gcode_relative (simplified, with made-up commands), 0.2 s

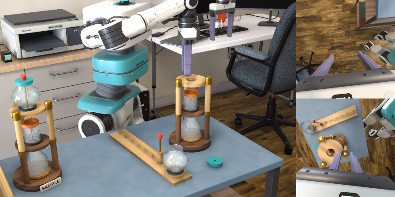R 438 -212 274, 0 0 -100, -51 86 0, 32. L 401 381 258, 0 1 -100, -54 -84 0, 100. Base. Camera 950 -1609 779, -40 83 -39, 90 43 -2

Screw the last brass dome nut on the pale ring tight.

T1 G91 G1 X0.0 Y0.0 Z0.0 A0.0 B0.0 C-0.2 S0.3
